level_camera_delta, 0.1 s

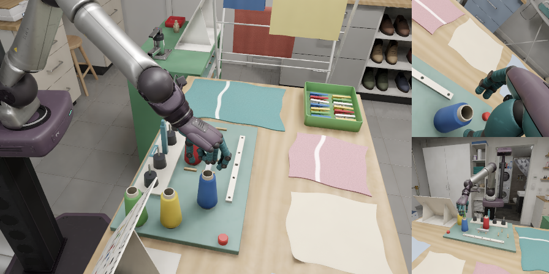R 5 580 632, -1 100 -3, 97 1 -22, 56, tips 15 11 124, 23 82 125, 6 83 125, -10 40 66, -21 39 60. Base. Camera 1637, 1 62 78, 100 -1 0

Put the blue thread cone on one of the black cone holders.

R504513496503501499501t500501500i500499500m500500500r500500500l500500500 B500500500
